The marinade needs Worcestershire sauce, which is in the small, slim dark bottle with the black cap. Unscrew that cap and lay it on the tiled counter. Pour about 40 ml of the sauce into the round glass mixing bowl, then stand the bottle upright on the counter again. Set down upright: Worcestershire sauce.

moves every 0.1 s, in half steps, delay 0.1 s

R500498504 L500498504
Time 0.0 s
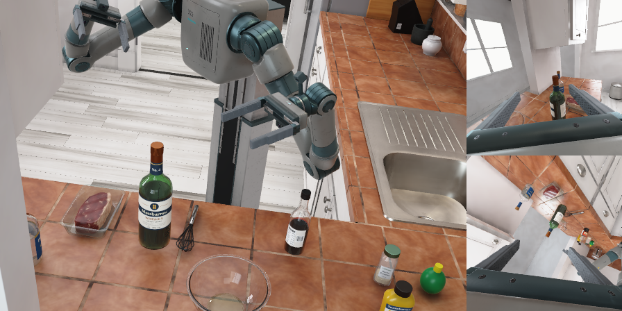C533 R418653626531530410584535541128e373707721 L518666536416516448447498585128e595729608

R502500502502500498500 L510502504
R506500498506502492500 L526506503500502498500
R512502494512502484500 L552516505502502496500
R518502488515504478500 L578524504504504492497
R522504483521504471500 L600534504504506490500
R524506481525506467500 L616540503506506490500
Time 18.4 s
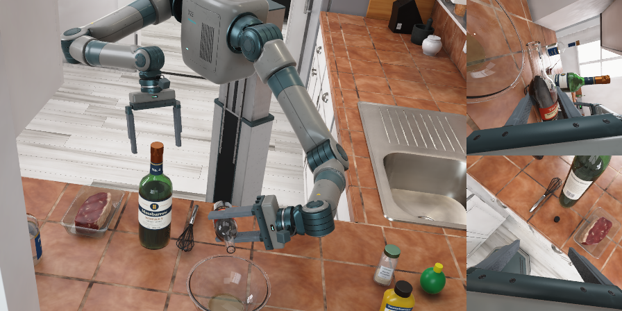C533 R464717585515594469410499456128e389670659 L509719505411539524464408516056e590703571

hold
hold
L500496504
hold
hold
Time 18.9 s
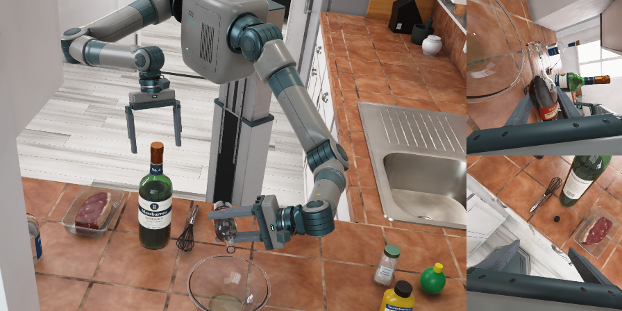C533 R464717586515594469410499456128e389670660 L509719505411539524464408516056e590703571

hold
hold
hold
hold
hold
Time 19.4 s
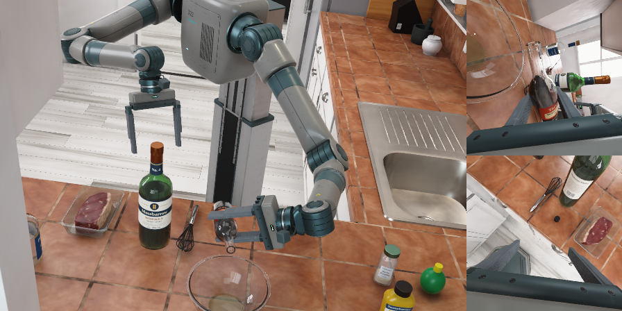C533 R464717586515594469410499456128e389670660 L509719505411539524464408516056e590703571

hold
L500490508506498502500
L500484510514498502500
L500478510520500504500
L500472510522500503500e484496484
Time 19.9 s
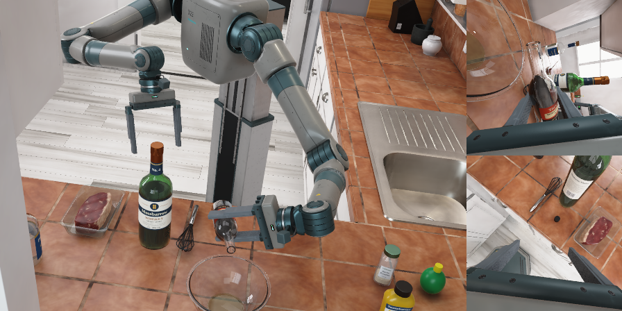C533 R464717586515594469410499456128e389670660 L509719505411538525464408513056e590703571

L500472508520500504500
L500474506518500502500
L500478506514500502500
L500484504510500502500
hold
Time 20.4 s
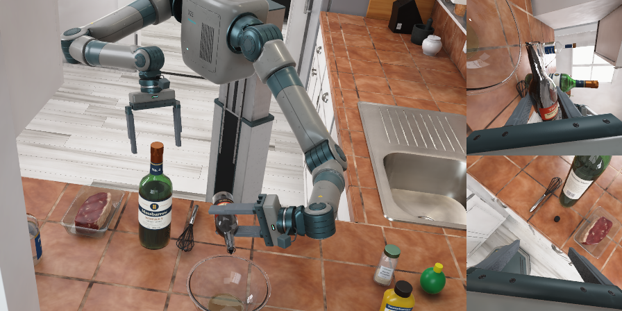C533 R464717586515594469410499456128e389670660 L509714506410533530466406499056e588702569

hold
hold
L502494504
hold
hold
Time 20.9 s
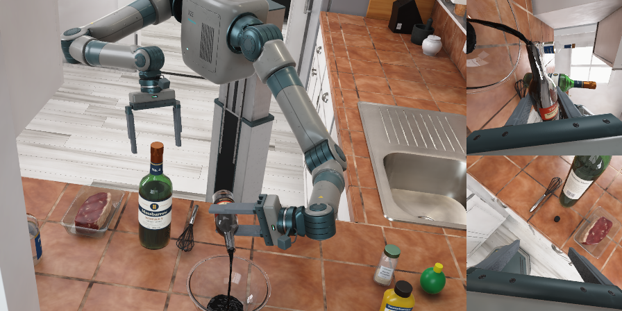C533 R464717586515594469410499456128e389670660 L509714506410531531466406497056e588702569

hold
hold
hold
hold
hold
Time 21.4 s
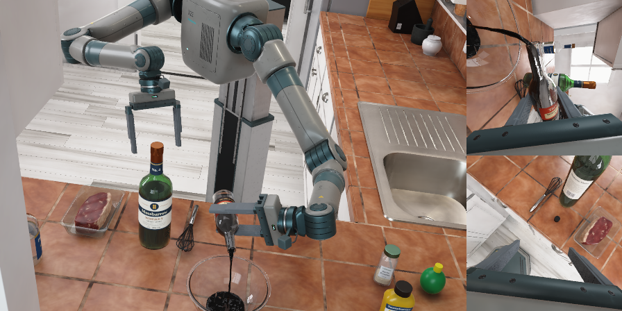C533 R464717586515594469410499456128e389670660 L509714506410531530466406497056e588702569

hold
hold
hold
hold
hold
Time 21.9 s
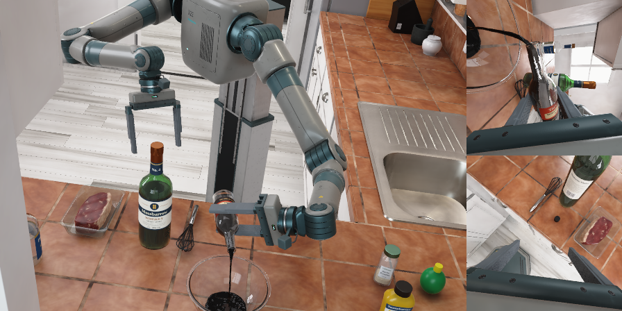C533 R464717586515594469410499456128e389670660 L509714506410531530466406497056e588702569

hold
L500496504
L500502504496500498500
L500510504488500498500
L500518502480500496500
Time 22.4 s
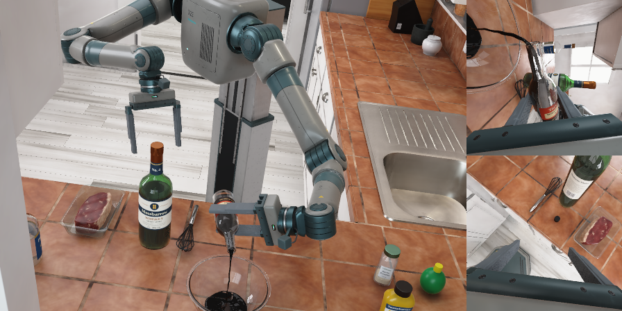C533 R464717586515594469410499456128e389670660 L509714506410532530466406498056e588702569

L500522502472500497500
L500512508466500497500
L500498516460500495500
L499484522456500495500
L499478526456500495500
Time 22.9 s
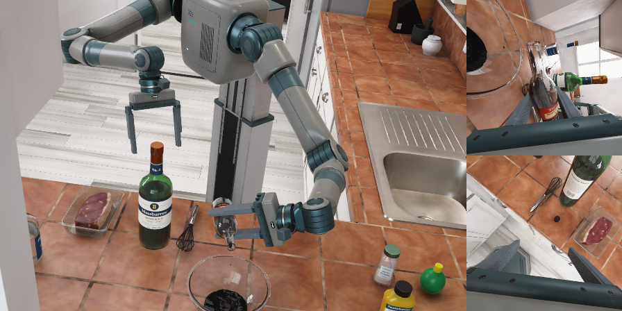C533 R464717585515594469410500456128e389670660 L509718506411539523464408517056e591704573

L499476528456502495500
L499474528458502495500
L499468528456502495500
L501466530456500497500
L513470530456500497500
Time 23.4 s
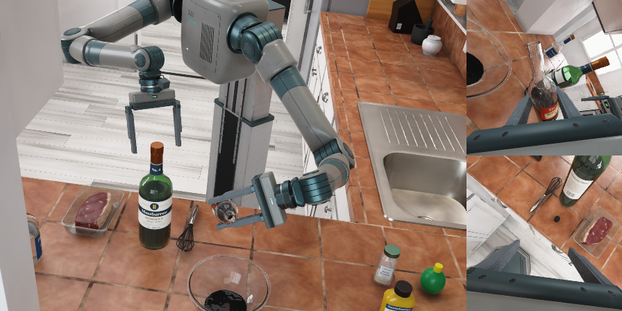C533 R464717586515594469410500456128e389670660 L508713511413548509460420546056e597707581

L529478529456500497500
L553492525456500495500
L575504522456500495500
L592514520456502495500e518540578
L602518518456502495500
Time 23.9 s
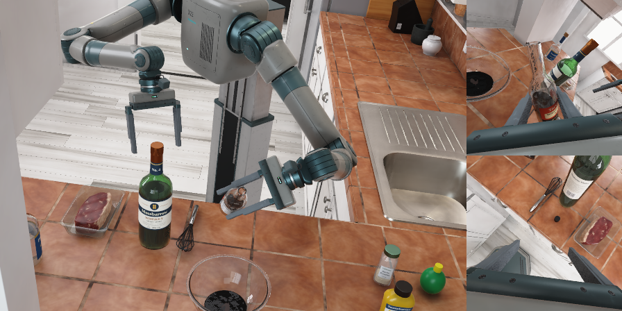C533 R464717586515594469410500456128e389670660 L516710516414551491458441569056e603713593

L604520518456500495500
L606522517456500493500
L606522517456500493500
L606522517456500495500
L604522518458500495500
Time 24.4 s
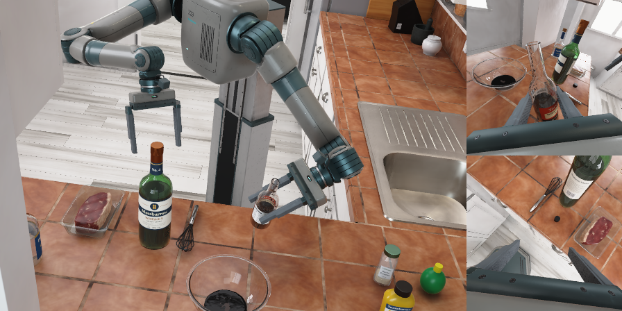C533 R464717586515594469410500456128e389670660 L538715519416549475456468584056e606721611

L600524518458500495500
L588536516464500495500
L572548514470500497500
L546556509480500498500
L524554505
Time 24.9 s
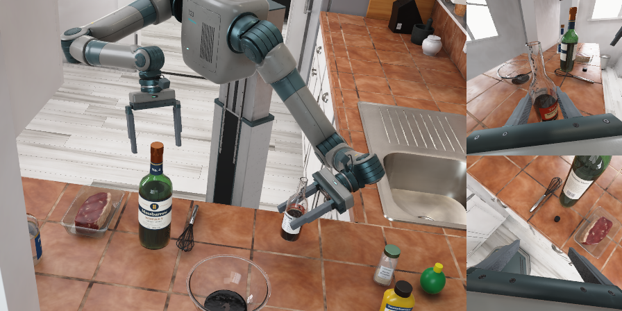C533 R464717586515594469410499456128e389670660 L558722521418542462456495590056e605727625

L508546504e480518508
L502536504500500498500
L500522504
hold
L500500504
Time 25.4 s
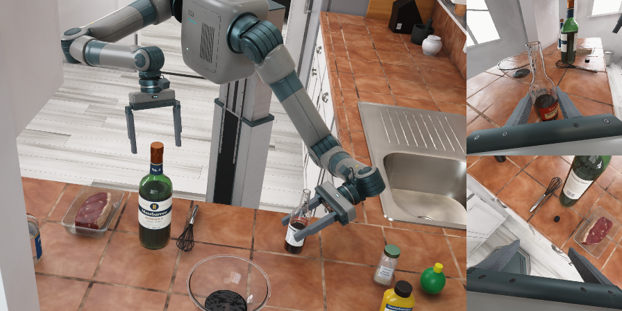C533 R464717586515594469410500456128e389670660 L561732522418540460456499590056e602731629

hold
hold
hold
hold
hold
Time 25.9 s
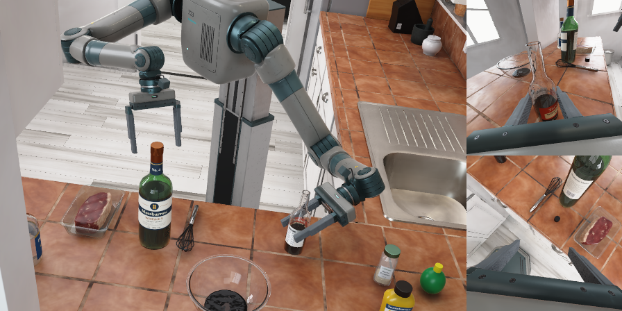C533 R464717586515594469410499456128e389670659 L561733522418541460456500590056e602731629

hold
hold
hold
L500498504500500500524
hold
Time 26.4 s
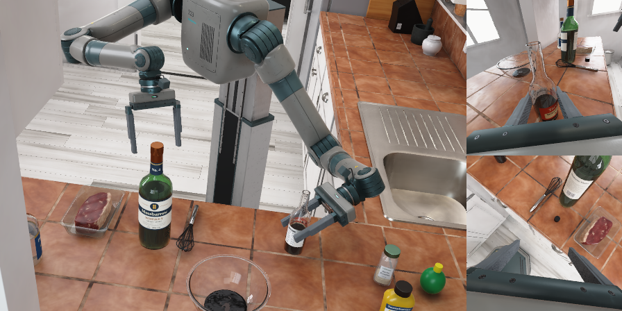C533 R464717586515594469410499456128e389670659 L561733522418541460456500590056e602731629

hold
L500498502
L504496504500500500512
L514490510
L528482517498500500512
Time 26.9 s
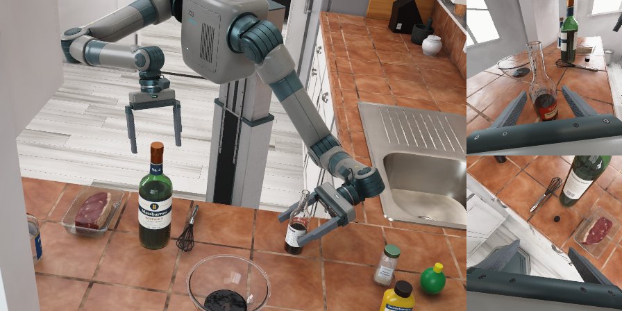C533 R464717586515594469410499456128e389670659 L561733522418541460456499590092e602731629

L543476523
L557468531498500500512
L571460538500500500500
L581450542500500500512
L581440542e538466515
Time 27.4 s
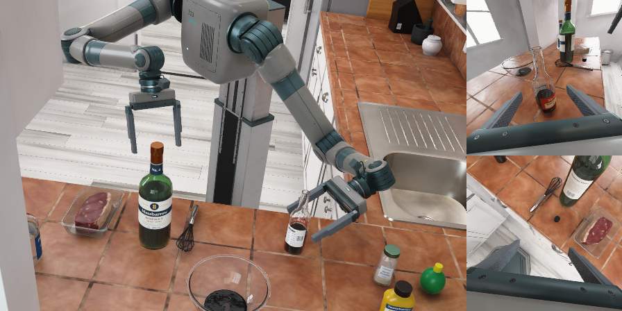C533 R464717586515594469410500456128e389670659 L570728526418541460456500590116e606727632

L571436540
R500498502 L559436533
L545444525
L532454519
L520466514
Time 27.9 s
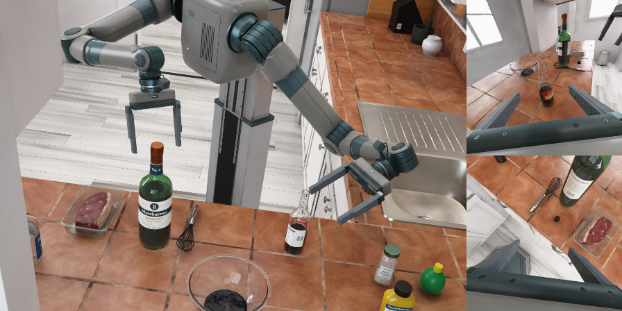C533 R464717586515594469410499456128e389670659 L585716533418541460456500590128e614720635

L510480510
hold
hold
hold
hold
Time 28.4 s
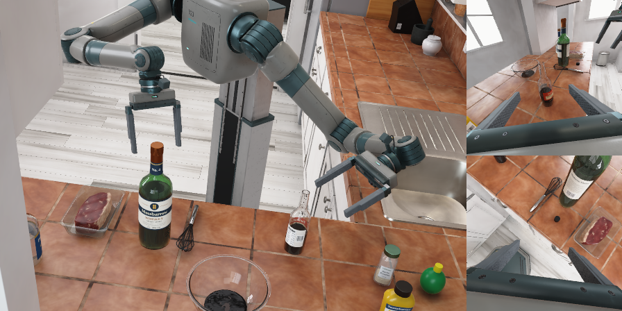C533 R464717586515594469410499456128e389670659 L587712535418541460456500590128e616718635

hold
L500498502
hold
hold
L500498502
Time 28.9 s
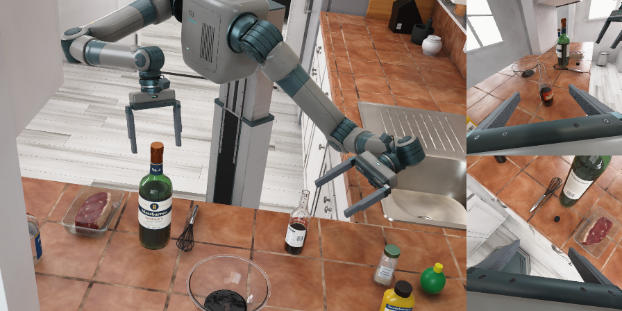C533 R464717586515594469410499456128e389670659 L587712535418541460456500590128e616718635

hold
hold
hold
hold
hold
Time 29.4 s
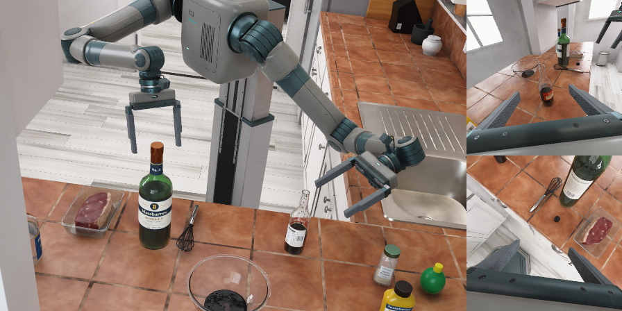C533 R464717586515594469410499456128e389670659 L587712534418541460456500590128e616718635

hold
hold
hold
hold
hold
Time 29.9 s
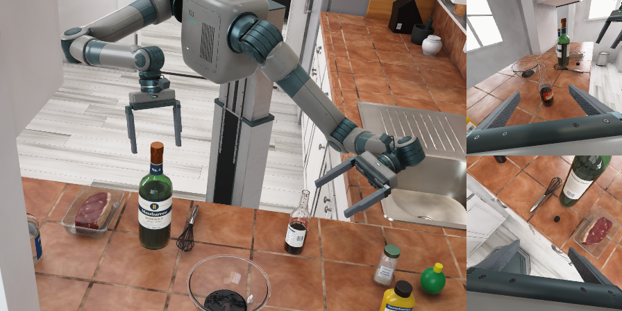C533 R464717586515594469410499456128e389670659 L587712534418541460456500590128e616718635

hold
hold
hold
hold
hold
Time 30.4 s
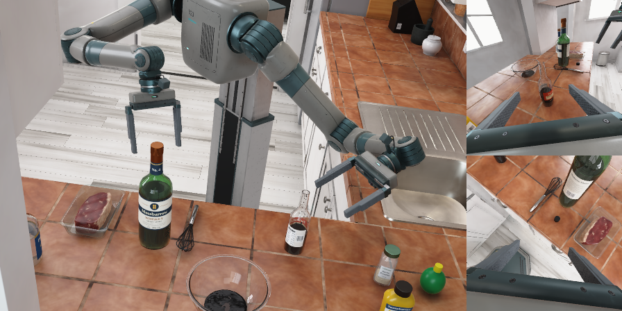C533 R464717586515594469410499456128e389670659 L587712534418541460456500590128e616718635

done
